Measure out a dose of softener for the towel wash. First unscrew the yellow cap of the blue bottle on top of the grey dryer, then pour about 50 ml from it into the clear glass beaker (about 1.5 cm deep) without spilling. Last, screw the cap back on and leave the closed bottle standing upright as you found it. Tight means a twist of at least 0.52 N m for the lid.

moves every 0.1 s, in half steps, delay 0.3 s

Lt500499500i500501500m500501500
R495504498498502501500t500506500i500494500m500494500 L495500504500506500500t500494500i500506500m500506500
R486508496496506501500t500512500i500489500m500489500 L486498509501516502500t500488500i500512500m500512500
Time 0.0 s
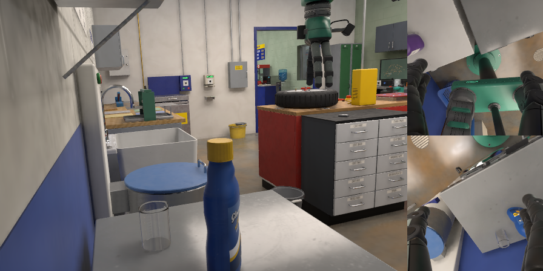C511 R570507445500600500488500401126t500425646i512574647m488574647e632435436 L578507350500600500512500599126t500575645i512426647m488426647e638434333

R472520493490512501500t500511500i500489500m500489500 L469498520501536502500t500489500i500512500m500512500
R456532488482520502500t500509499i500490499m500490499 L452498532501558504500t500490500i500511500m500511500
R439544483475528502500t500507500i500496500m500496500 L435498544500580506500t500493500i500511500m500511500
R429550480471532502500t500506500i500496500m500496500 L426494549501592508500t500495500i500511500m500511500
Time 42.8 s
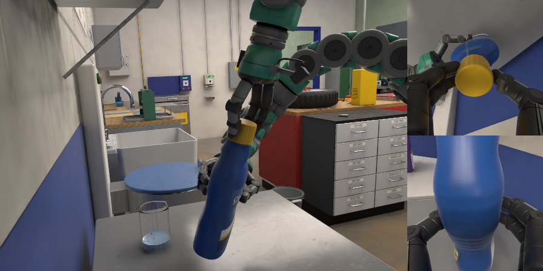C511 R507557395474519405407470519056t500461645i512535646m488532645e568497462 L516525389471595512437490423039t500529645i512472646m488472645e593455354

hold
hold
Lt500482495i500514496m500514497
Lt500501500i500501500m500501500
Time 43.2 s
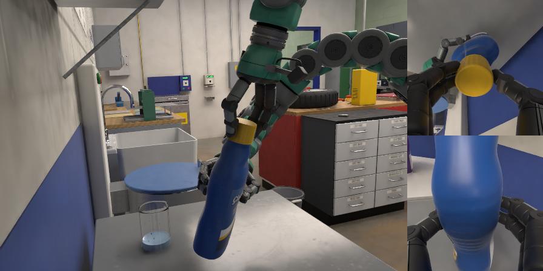C511 R507557395474519405407470520056t500460645i512535645m488532645e569497462 L516525389472595512431488429039t500529645i512472646m488472645e593455354

Li500499500m500499500
Lt500501500i500499500m500499500
Lt500501500i500499500m500498500
R500498500500496500500 Lt500502500i500498500m500497500
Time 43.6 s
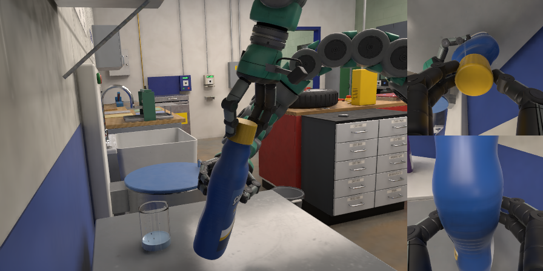C511 R507557395475520405407470519056t500461645i512535646m488532645e568497462 L516525389472595512430488429043t500531645i512470646m488471646e593455354

R500498500 Lt500503500i500497500m500496500
Li500498500
Lm500499500
Li500499500
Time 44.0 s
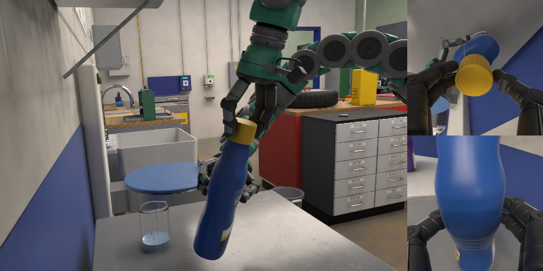C511 R507557395477520405406470517056t500461645i512536646m488533646e567497462 L516525389472595512429488431048t500533645i512468646m488468646e593455354

L502496499t500505500i500494500m500495500
L506484498t500511500i500488500m500489500
L514468493t500516500i500484500m500484500
L530450487t500518500i500482500m500482500
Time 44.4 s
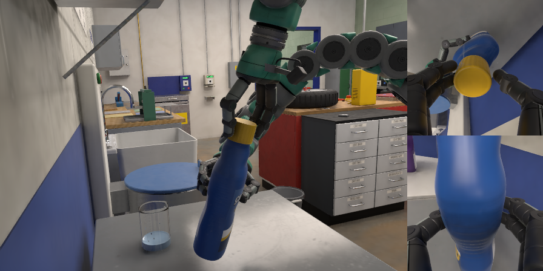C511 R507557395477520405406470516056t500462645i512536646m488533646e567497462 L516525389472595512429488431051t500535645i512467646m488466646e593455354

R500494500499500498500 L544442480t500515500i500485500m500485500
R498492501499500496500 L557444476
R498492501495500491500 L566454470e558464460
R498496501491502482500 L572468468e561468455
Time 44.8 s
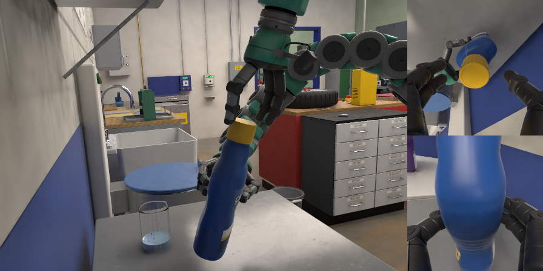C511 R507557395477520405406471516056t500462645i512536646m488533646e567497462 L522516387471595513429488431091t500555646i512446647m488446646e599450351

R498504501489502476500 L572478470
R496512499488500472500 L567486472
R496524499489500474500 L555492476
R496534501491500480500t500538487i500471493m500472492 L536496483
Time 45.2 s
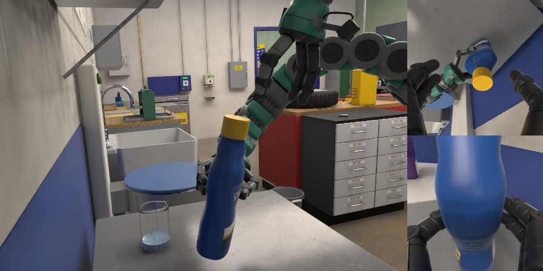C511 R507556395478518404404480518056t500462645i512536646m488533646e567498463 L534509381471595513429487431099t500559646i512442646m488442646e609444344

R498536501493500487500 L520498491
R498534501497500492500
R500528500 L502500499
R500518500500502500500
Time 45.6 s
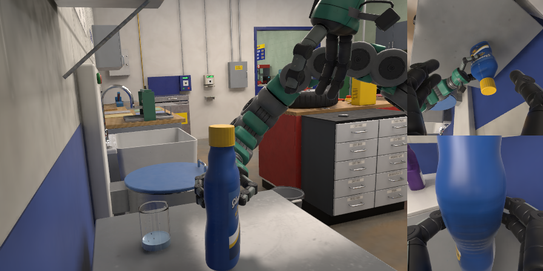C511 R506562395482515403402498518056t500462645i512536646m488534646e563504464 L544507377471595512429488431099t500559646i512442646m488442646e619440338

R500508500
hold
hold
R500498500
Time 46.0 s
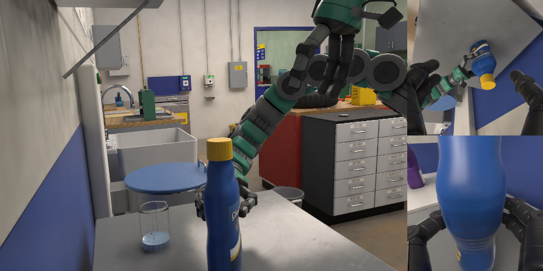C511 R506567394481514403402500519056t500462645i512536646m488534646e560510465 L545507377472595512429488431099t500559646i512442646m488442646e620440338

hold
hold
hold
hold
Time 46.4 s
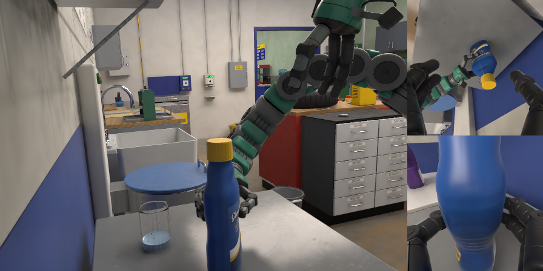C511 R506568394481514403402500519056t500462645i512536646m488534646e560510465 L545507377472595512429488431099t500559646i512442646m488442646e620440338

hold
hold
hold
R500500500t500527493i500479496m500480496
